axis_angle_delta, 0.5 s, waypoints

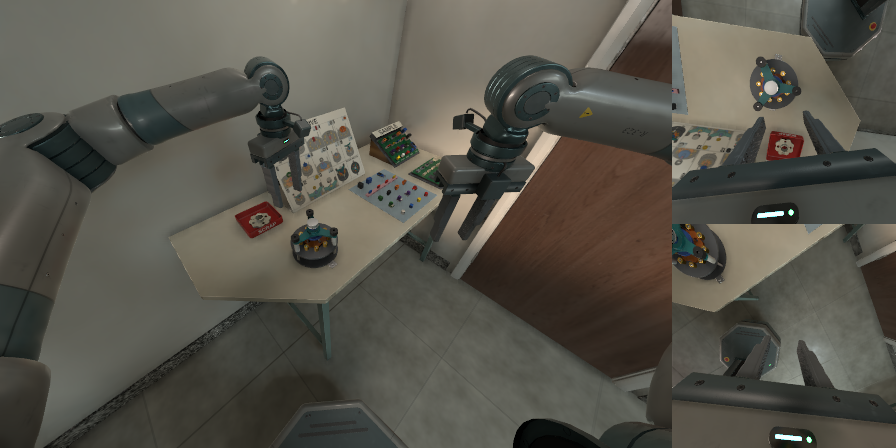R 438 -263 1008, 0 0 -100, 0 -100 0, 50. L 626 89 985, 1 0 -100, -83 56 -1, 70. Base. Camera 137 -7 1348, 71 -5 -70, -7 -100 0

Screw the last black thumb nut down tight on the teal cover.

right position: 0.0 0.0 0.0; rotation: -0.98 -0.21 0.05 0.1
left position: -7.5 6.3 1.2; rotation: 0.21 0.98 -0.02 0.6
base: 0.0 0.0 0.0
